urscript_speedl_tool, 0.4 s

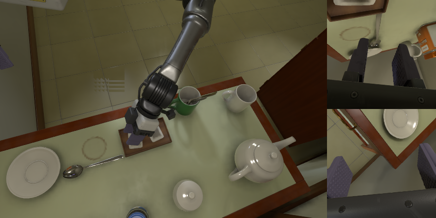R -380 390 254, 35 81 -47, -17 -44 -88, 94. L -41 536 155, -42 78 -47, 29 -37 -88, 36. Base. Camera 635, 9 90 42, 99 -10 0

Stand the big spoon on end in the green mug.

speedl(in_tool([0.000, 0.000, 0.000, 0.00, 0.00, 0.00]), a=5) # right
rq_move(0) # right
speedl(in_tool([-0.051, 0.026, 0.145, 0.59, -0.24, -0.55]), a=5) # left
rq_move(156) # left
set_base([0.000, 0.000, 0.000])
